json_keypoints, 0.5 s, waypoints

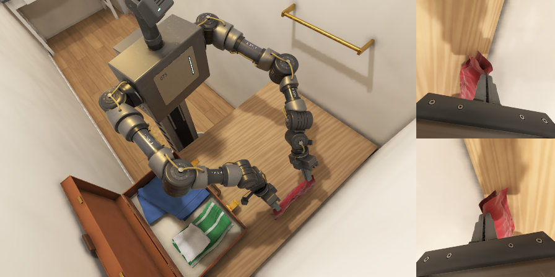R 725 -103 921, 63 5 -78, -77 21 -60, 2. L 755 92 920, 59 -21 -78, 79 -8 61, 2. Base. Camera 749 -359 1927, -41 28 -87, 74 66 -14
{"right": {"points": [649.5, -108.8, 1014.6, 733.1, -105.2, 927.8, 716.3, -100.6, 914.6]}, "left": {"points": [684.8, 116.9, 1014.1, 763.9, 90.9, 927.1, 746.6, 92.8, 913.6]}, "base": [0.0, 0.0, 0.000]}

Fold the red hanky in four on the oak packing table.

{"right": {"points": [639.2, -106.3, 1000.8, 722.3, -102.7, 913.7, 706.5, -98.3, 901.2]}, "left": {"points": [675.4, 119.2, 1001.6, 755.0, 93.2, 914.9, 736.9, 95.1, 900.8]}}
